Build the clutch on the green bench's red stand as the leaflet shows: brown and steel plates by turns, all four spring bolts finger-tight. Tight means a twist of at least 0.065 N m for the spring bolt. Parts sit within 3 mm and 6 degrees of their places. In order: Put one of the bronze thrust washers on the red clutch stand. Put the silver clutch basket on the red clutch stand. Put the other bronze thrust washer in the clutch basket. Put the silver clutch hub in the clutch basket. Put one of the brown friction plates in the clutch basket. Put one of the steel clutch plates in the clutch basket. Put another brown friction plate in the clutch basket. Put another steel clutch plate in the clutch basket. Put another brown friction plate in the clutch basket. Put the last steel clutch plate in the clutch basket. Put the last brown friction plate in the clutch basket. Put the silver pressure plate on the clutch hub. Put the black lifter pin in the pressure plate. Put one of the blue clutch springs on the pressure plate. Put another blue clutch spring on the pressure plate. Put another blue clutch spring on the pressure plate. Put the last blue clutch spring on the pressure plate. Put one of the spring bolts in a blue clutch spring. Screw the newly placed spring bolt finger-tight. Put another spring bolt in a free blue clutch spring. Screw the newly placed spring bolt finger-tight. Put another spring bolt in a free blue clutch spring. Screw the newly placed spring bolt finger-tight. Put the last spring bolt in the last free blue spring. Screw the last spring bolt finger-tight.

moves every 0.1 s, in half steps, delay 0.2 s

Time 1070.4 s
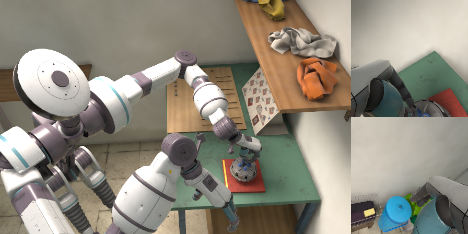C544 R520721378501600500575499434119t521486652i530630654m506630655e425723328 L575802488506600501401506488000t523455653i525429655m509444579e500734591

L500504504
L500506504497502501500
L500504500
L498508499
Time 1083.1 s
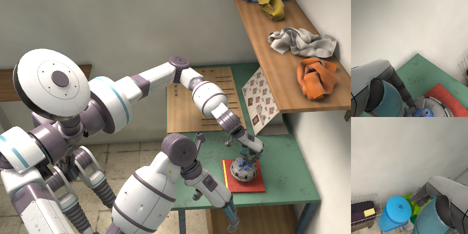C544 R520721378501600500575499434119t521486652i530630654m506630655e425723328 L575803489500600498401501515000t520455653i524430656m509445588e492744595

Lt499487497i504512496
Lt499486497i503513496
Li502513496
Lt502487498
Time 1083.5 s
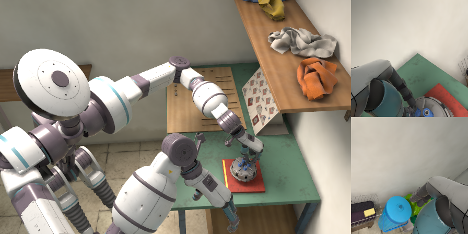C544 R520721378501600500575499434119t521486652i530630654m506630655e425723328 L575803489500600498401501515000t517453653i529431655m509445588e492745595

Lt496497500i502503500
Lt495500500i503501500
Lt495501500i505499500
Lt498503500i503498500
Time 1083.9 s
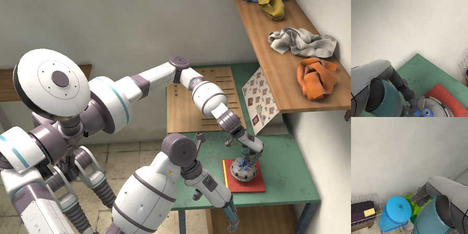C544 R520721378501600500575499434119t521486652i530630654m506630655e425723328 L575803489500600498401501515000t511450654i533433656m509445588e492745595

Lt503506500i498494500
Lt509508500i491493500
Lt512507500i488493500
Lt510503499i491498499
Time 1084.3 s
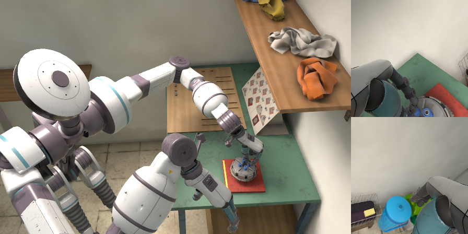C544 R520721378501600500575499434119t521486652i530630654m506630655e425723328 L575803489500600498401500515000t511454653i534430656m509445588e492745595

Lt506496499i497505499
Lt503489498i501512498
Lt502487497i502514497
Lt499488497
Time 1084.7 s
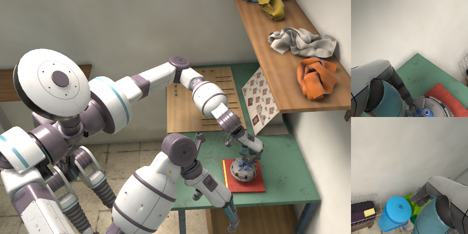C544 R520721378501600500575499434119t521486652i530630654m506630655e425723328 L575803489500600498401500515001t522457653i524427655m509445588e492745595

hold
Lt498488497i502512496
Lt498488497i503512496
Lt499487497i504512496
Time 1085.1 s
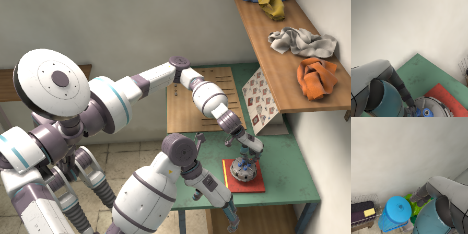C544 R520721378501600500575499434119t521486652i530630654m506630655e425723328 L575803489500600498401501515000t520455653i525430655m509445588e492745595

Lt499486497i504513496
Li503513497
Lt501486498i502513497
Li501513496
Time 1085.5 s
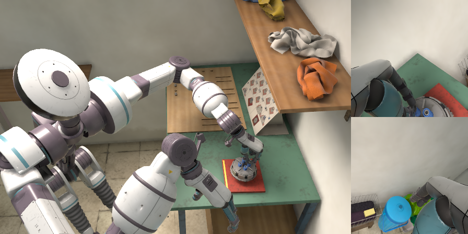C544 R520721378501600500575499434119t521486652i530630654m506630655e425723328 L575803489500600498401501515000t516453653i529431655m509445588e492745595

Lt495498500i503502499
Lt494501499i505500499
Lt495503500i503498500
Lt500506500i499495500
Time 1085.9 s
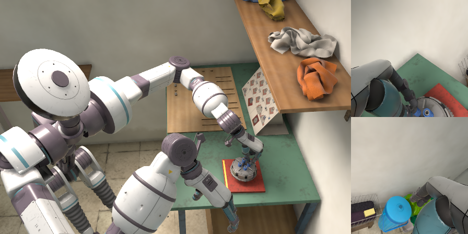C544 R520721378501600500575499434119t521486652i530630654m506630655e425723328 L575803489500600498401500515000t511450653i534434655m509445588e492745595

Lt507508500i494493500
Lt512508500i489493500
Lt511505500i490496500
Lt507499499i494502499
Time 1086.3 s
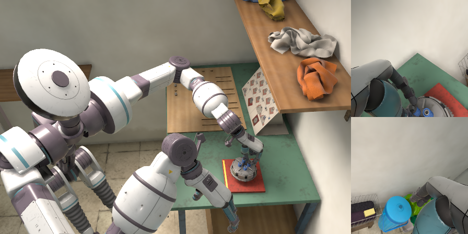C544 R520721378501600500575499434119t521486652i530630654m506630655e425723328 L575803489500600498401500515000t513456653i532428655m509445588e492745595

Lt504491498i499509498
Lt503487497i502513497
Lt499488497i502513497
L500502500
